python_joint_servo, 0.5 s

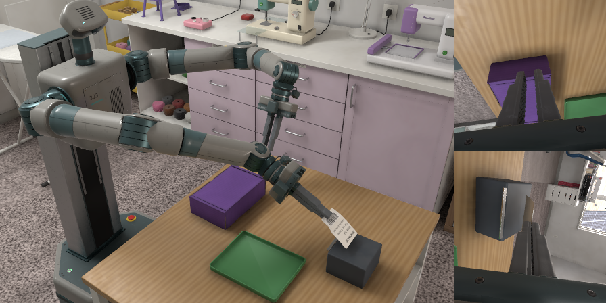R joints 100 2 -126 52 -134 42 3, 998 -59 149, 90 -7 -42, 42 -3 91, 0. L joints 93 40 -83 81 111 -84 -54, 685 187 146, -4 -42 -91, 100 -10 0, 14. Torso joints 574. Base. Camera 1312 -1033 993, -46 71 -53, 85 53 -3
right.servo_j([1.739, 0.042, -2.194, 0.904, -2.343, 0.727, 0.055])
right.gripper.move(0.000)
left.servo_j([1.626, 0.697, -1.456, 1.418, 1.935, -1.462, -0.936])
left.gripper.move(0.014)
torso.move(0.574)
base.move(0.000, 0.000, 0.000)

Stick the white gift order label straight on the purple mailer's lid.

right.servo_j([1.883, 0.155, -2.189, 1.502, -2.501, 1.078, 0.374])
